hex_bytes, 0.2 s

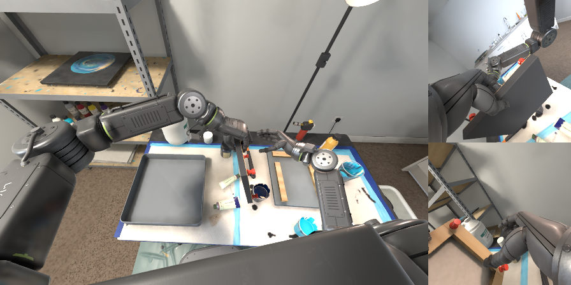R 174 466 362, -95 31 7, 7 -3 100, 68, tips 12 -1 105, 18 80 106, 3 80 106, -11 80 102, -23 79 90. L 77 398 282, 24 97 -6, -96 25 11, 12, tips 14 -26 104, 17 -51 106, 3 -50 105, -10 -47 102, -23 -45 91. Base. Head -10 53. Camera 754, 0 79 61, 100 0 0

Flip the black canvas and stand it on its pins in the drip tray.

7B88377CE7826AC6F80008007D97FA8008287F58008298018008268027F582E7E89038EE85E72F7F4922FF5800800800800800800800800800800800800800800800800800800800800
